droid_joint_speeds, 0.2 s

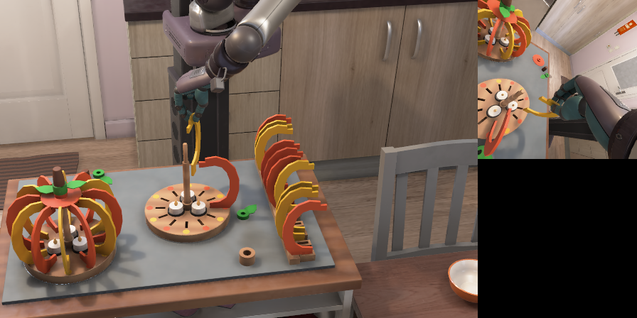R joints -28 64 -73 86 -159 -78 -98, 472 -203 243, -15 6 -99, -59 -81 4, 2, tips 15 40 125, 21 57 124, 4 58 127, -10 40 66, -22 39 59. Torso joints 820. Base. Camera 1829 -633 1076, -77 31 -56, 37 93 1

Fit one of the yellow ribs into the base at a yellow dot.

[-0.16, 0.22, -0.25, 0.21, 0.31, 0.43, -0.70, 1.00, 0.000, 0.000, 0.000, 0.000, 0.000, 0.000, 0.000, 0.000, 0.000, 0.000, 0.000, 0.000, 0.000, 0.000, 0.000, 0.002, 0.000, 0.000, 0.00]
